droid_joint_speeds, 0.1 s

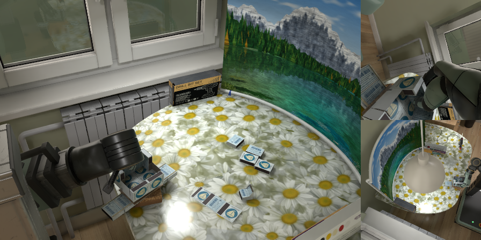R joints 108 109 12 12 50 -108 -127, 65 -420 864, 23 -48 -85, 91 42 1, 8, tips 16 32 125, 21 57 125, 4 55 126, -12 53 122. Torso joints 398. Camera -581 -272 1492, 73 -34 -60, -43 -90 -1

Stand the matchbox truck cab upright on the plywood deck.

[-0.04, -0.07, 0.000, 0.000, -0.10, -0.01, -0.19, 1.00, 0.000, 0.000, 0.000, 0.000, 0.000, 0.000, 0.000, 0.000, 0.000, 0.000, 0.000, 0.000, 0.000]
